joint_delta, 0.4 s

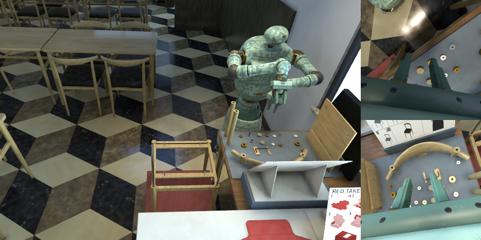R joints 111 24 -72 87 104 -120 -77, 643 -129 1121, 58 -6 -81, -10 -99 0, 35. L joints 103 3 -91 86 127 -110 64, 467 -49 921, -1 2 -100, 82 58 0, 35. Torso joints 247. Base. Camera 1772 -901 1976, -75 12 -65, 12 99 5

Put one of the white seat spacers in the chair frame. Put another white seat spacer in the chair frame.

R418587486508390553504500 L437484576434468378098500 B500500500
